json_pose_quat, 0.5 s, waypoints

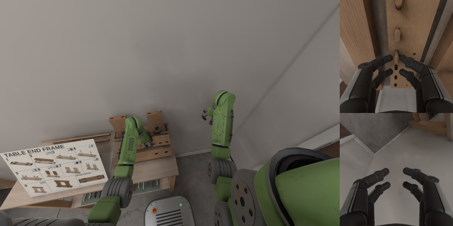R 531 -358 1067, 32 -12 -94, 55 83 8, 29, tips 18 -23 147, 18 22 146, -18 23 146, -18 -23 147. L 502 67 907, 0 -21 -98, 100 0 0, 13, tips 18 14 147, 18 -15 147, -18 -15 147, -18 15 147. Base. Camera 111 -15 1658, 65 -11 -75, -17 -98 0
{"right": {"position": [0.531, -0.358, 1.067], "rotation": [0.172, 0.290, 0.942, -0.010], "gripper": 0.029, "thumb": [0.018, -0.023, 0.147], "index": [0.018, 0.022, 0.146], "middle": [-0.018, 0.023, 0.146], "ring": [-0.018, -0.023, 0.147]}, "left": {"position": [0.502, 0.067, 0.907], "rotation": [0.073, 0.702, 0.704, -0.076], "gripper": 0.013, "thumb": [0.018, 0.014, 0.147], "index": [0.018, -0.015, 0.147], "middle": [-0.018, -0.015, 0.147], "ring": [-0.018, 0.015, 0.147]}, "base": [0.000, 0.000, 0.000]}

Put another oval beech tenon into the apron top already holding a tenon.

{"right": {"position": [0.531, -0.358, 1.068], "gripper": 0.030, "thumb": [0.019, -0.024, 0.146]}, "left": {"rotation": [0.076, 0.703, 0.703, -0.075], "gripper": 0.000, "thumb": [0.018, 0.009, 0.147], "index": [0.018, -0.011, 0.147], "middle": [-0.018, -0.005, 0.146], "ring": [-0.018, 0.006, 0.147]}}
